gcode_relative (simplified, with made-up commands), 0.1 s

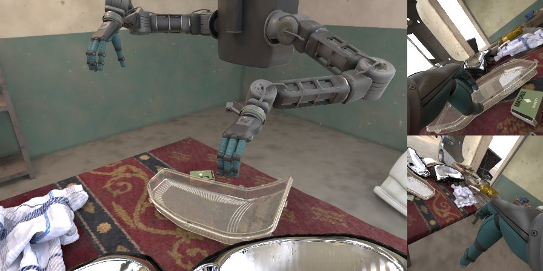R 632 -6 249, 4 15 -99, 86 49 11, 96, tips 15 -12 123, 21 106 124, 4 106 125, -13 107 122. L 572 490 69, 41 20 -89, -81 -38 -45, 34, tips 15 -22 124, 21 -71 125, 4 -71 125, -12 -72 122. Camera 962 910 426, -55 -72 -42, -79 61 -2

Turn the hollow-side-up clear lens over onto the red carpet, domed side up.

T2 G91 G1 X1.3 Y0.8 Z-8.3 A0.0 B0.0 C0.0 S34.5
